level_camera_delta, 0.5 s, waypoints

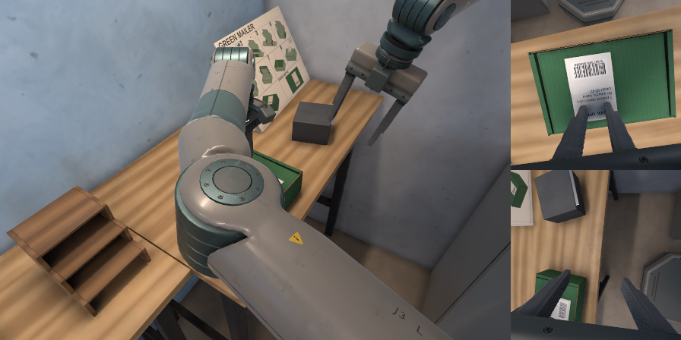R 200 384 554, -21 96 16, 77 26 -58, 90. L -49 492 534, 0 100 0, -60 0 -80, 30. Base. Camera 574, -2 67 74, 100 3 0

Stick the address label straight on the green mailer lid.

R500501501500500500500 L529497478500500499500 B500500500
